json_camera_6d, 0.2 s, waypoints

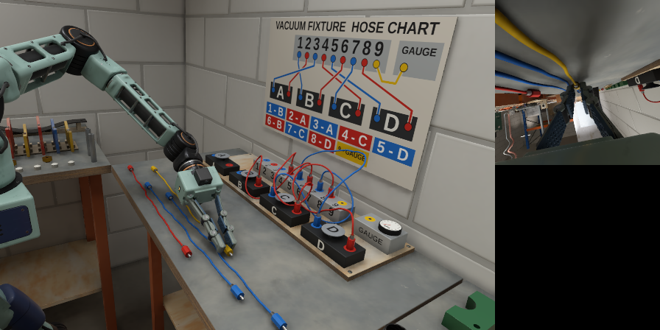R -50 160 724, 43 73 -52, 85 -14 51, 14. Base. Camera 1287, 6 -93 -36
{"arm": {"position": [-0.050, 0.160, 0.724], "rotation": [-0.297, 0.664, 0.686, 0.850, -0.143, 0.506], "gripper": 0.014}, "base": [0.000, 0.000, 0.000]}

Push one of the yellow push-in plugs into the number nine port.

{"arm": {"position": [-0.050, 0.144, 0.723], "rotation": [-0.277, 0.638, 0.718, 0.865, -0.159, 0.475], "gripper": 0.000}, "base": [0.000, 0.000, 0.000]}
